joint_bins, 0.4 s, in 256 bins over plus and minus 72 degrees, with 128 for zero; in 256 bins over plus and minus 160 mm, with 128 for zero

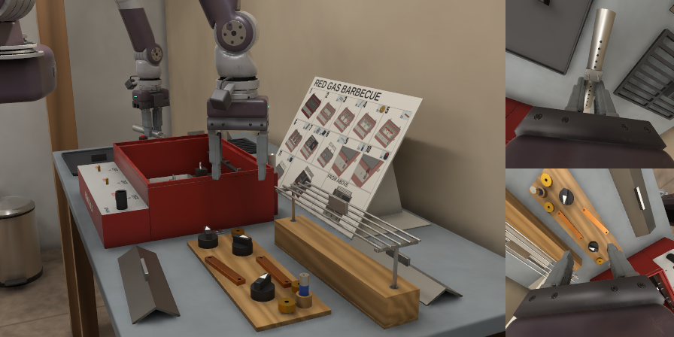R joints 30 32 37 85 -1 25 -92, 400 -385 178, -1 0 -100, -89 47 1, 64. L joints 28 54 30 74 -1 22 -101, 434 393 93, 0 0 -100, 96 29 0, 21. Torso joints 853. Base. Camera 67 -1245 439, 37 89 -27, 92 -39 -2

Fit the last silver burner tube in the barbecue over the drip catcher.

128 128 128 128 128 128 128 174 108 106 135 149 130 122 205 0 128 128 128 128
